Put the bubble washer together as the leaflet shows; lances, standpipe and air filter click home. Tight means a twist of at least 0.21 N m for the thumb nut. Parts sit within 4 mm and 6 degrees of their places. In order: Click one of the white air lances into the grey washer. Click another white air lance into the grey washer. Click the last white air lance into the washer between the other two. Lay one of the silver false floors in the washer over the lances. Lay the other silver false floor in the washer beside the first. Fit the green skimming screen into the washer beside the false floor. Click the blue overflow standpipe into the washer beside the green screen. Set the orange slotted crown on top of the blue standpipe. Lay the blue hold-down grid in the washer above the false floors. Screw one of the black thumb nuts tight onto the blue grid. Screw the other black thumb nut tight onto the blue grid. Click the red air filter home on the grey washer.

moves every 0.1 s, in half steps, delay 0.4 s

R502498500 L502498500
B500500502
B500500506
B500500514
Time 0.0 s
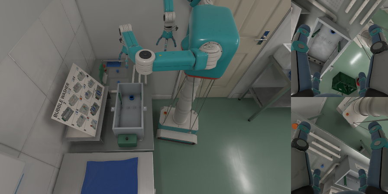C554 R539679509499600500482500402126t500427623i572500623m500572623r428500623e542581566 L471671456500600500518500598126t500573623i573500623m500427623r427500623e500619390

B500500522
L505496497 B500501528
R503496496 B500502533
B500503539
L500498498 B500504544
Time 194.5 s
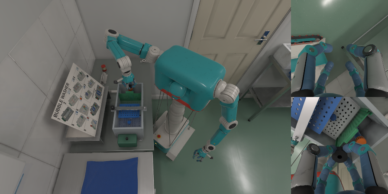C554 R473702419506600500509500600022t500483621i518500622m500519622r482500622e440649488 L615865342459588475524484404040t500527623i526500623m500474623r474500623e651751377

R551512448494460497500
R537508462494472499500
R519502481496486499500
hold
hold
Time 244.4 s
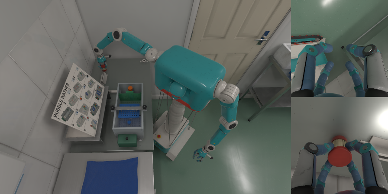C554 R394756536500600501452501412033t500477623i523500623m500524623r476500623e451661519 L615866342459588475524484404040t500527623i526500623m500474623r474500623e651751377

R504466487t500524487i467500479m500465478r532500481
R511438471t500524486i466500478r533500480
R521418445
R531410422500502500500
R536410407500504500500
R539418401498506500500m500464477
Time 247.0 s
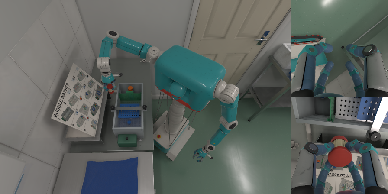C554 R437702418497600500437498422033t500478623i523500623m500524623r476500622e440654493 L615866342459588475524484404040t500527623i526500623m500474623r474500623e651751377

R547512376498504502500
R547514378498504500500
R547514380498506500500e547504380
R546516382498506502500
R543514392498504502500
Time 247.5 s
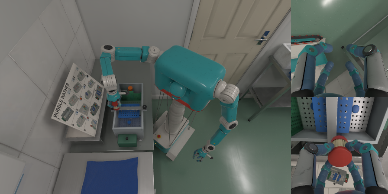C554 R450705384497600499433497426033t500478623i523500623m500524623r476500622e437659458 L615866342459588475524484404040t500527623i526500623m500474623r474500623e651751377

R536512409498504502500
R526508431
R519504450
R511502473500502500500
hold
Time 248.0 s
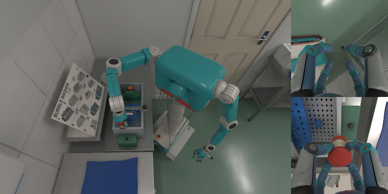C554 R461710353497600499430497429033t500478623i523500623m500524623r476500622e450661427 L615866342459588475524484404040t500527623i526500623m500474623r474500623e651751377

R500496502
hold
hold
hold
R502528502498500500500
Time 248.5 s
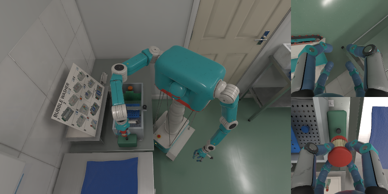C554 R465712344496600499428497430033t500478623i523500623m500524623r476500622e460663416 L615866342459588475524484404040t500527623i526500623m500474623r474500623e651751377

R504560503
R504576503498500500500
R504572503e493534503
R504558503
R502538500
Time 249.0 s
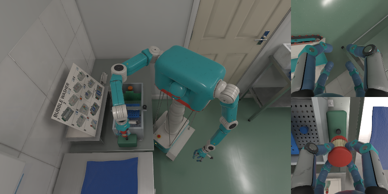C554 R465714344496600498428496430033t500478623i523500623m500524623r476500622e459664416 L615866342459588475524484404040t500527623i526500623m500474623r474500623e651751377

R502524500
R500514500
R500508500
R500504502i466501478m500464476r533501480
R500502502i465501477r533501479
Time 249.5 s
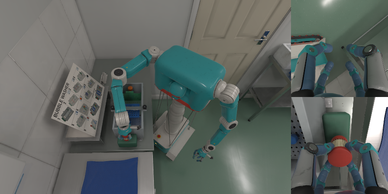C554 R465732344496600498429496430033t500478623i523500623m500524623r476500622e458673417 L615866342459588475524484404040t500527623i526500623m500474623r474500623e651751377

Ri465501477r533501479
Ri465501477r534501479
Ri465501477m500463475r534501479
R500498500
R500504500
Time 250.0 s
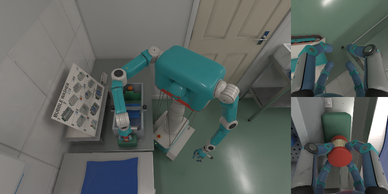C554 R465734344496600497429496430033t500478623i523500623m500524623r476500622e458674417 L615866342459588475524484404040t500527623i526500623m500474623r474500623e651751377

R502508500
R500512500
R500512502
R500516502
R500524502t500525486i464501476r534501478
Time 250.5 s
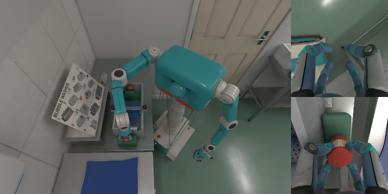C554 R465735344496600498429496430033t500478623i523500623m500524623r476500622e458675417 L615866342459588475524484404040t500527623i526500623m500474623r474500623e651751377

R500530502t500526485i464501475m500462473r535501477
R500536502t500527483i462500473m500461473r537500475
R500536502t500528483m500461472r538500474
R500532502t500529482i461500472m500460471r539500473
R500522502t500530481i460500470m500459469r540500471
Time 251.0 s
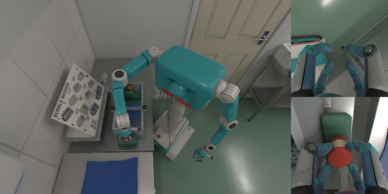C554 R465736344496600497429495430033t500478622i523500623m500524623r476500622e458676416 L615865342459588475524484404040t500527623i526500623m500474623r474500623e651751377

R500508502
R500498502
R500492502
R500490502
hold
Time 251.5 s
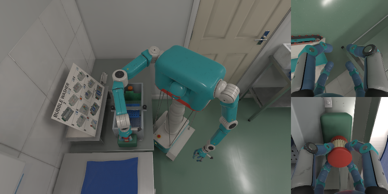C554 R465736344496600498429496429032t500478622i522500622m500524623r477500622e459676416 L615866342459588475524484404040t500527623i526500623m500474623r474500623e651751377

hold
R500496502t500516492i477500488m500476488r523500489
R500498502t500501500i499500500m500499500r501500500
R500498500t500499500i501500500m500501500r499500500
R500498500t500498500i502500500m500502500r498500500
R500496500t500497500i503500500m500503500r497500500
R500494498t500495500i506500500m500506500r494500500
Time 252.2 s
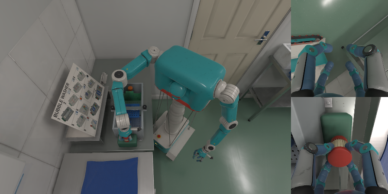C554 R465736344496600498429496430033t500478622i523500622m500524623r476500622e458676416 L615866342459588475524484404040t500527623i526500623m500474623r474500623e651751377

Rt500493500i506500500r493500500
Rt500496500r493500500
Rr494500500
hold
R499492504r495500500
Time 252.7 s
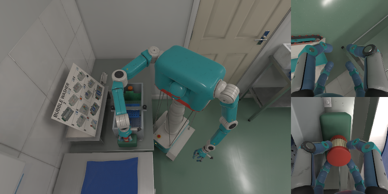C554 R465736344496600498429496430044t500472623i528500623m500529623r472500623e458676416 L615866342459588475524484404040t500527623i526500623m500474623r474500623e651751377

R499462504r495500500
R501426506e495456505
R509394520r498500500
R516382537500500498500r502500500
R529394568r503500500
R539414594503500496500r503500500
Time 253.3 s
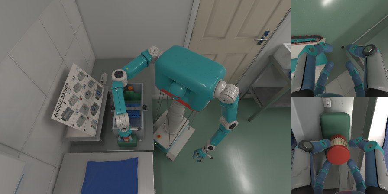C554 R465733343496600498429496430050t500468623i531500623m500532623r467500623e458675416 L615866342459588475524484404040t500527623i526500623m500474623r474500623e651751377

R542436600505500497500e460462566
R538448590505500497500e473464554
R531462570
R522472550
R511484528502500498500
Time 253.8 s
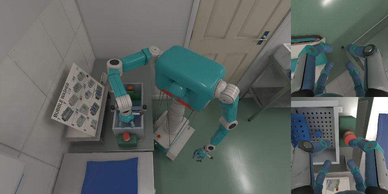C554 R471706357498600497428497430050t500468623i531500623m500532623r467500623e451660427 L615866342459588475524484404040t500527623i526500623m500474623r474500623e651751377

hold
hold
hold
hold
hold
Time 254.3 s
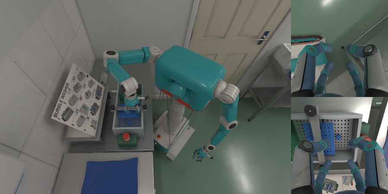C554 R478697373499600499428499430050t500468623i531500623m500532623r468500623e446654437 L615865342459588475524484404040t500527623i526500623m500474623r474500623e651751377

hold
hold
hold
hold
hold
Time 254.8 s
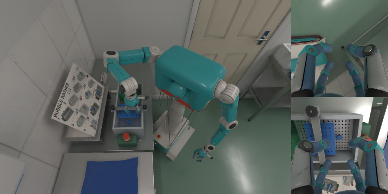C554 R478697373500600500428499430050t500468623i531500623m500532623r468500623e446654437 L615866342459588475524484404040t500527623i526500623m500474623r474500623e651751377

hold
hold
hold
hold
hold
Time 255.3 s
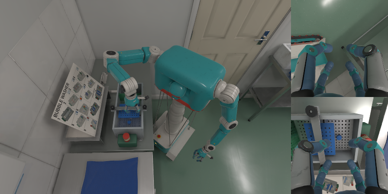C554 R478697373500600500428499430050t500468623i531500623m500532623r468500623e446654437 L615866342459588475524484404040t500527623i526500623m500474623r474500623e651751377

done
